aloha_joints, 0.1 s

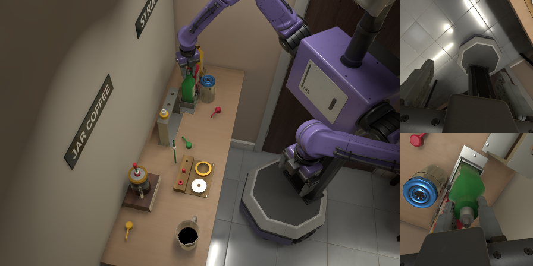R joints 149 21 -28 107 7 -42 -108, 413 -482 209, 0 0 -100, 100 -5 0, 34. L joints 156 51 44 118 96 102 -163, 409 223 410, 0 0 -100, 0 -100 0, 94. Torso joints 822. Base. Camera 872 484 1280, -27 -50 -82, -89 46 1
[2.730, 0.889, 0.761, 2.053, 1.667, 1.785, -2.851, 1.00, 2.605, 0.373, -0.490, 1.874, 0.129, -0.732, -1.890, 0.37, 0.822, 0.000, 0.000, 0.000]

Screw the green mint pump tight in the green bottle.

[2.730, 0.889, 0.761, 2.053, 1.667, 1.785, -2.851, 1.00, 2.606, 0.372, -0.491, 1.877, 0.127, -0.722, -1.892, 0.30, 0.822, 0.000, 0.000, 0.000]
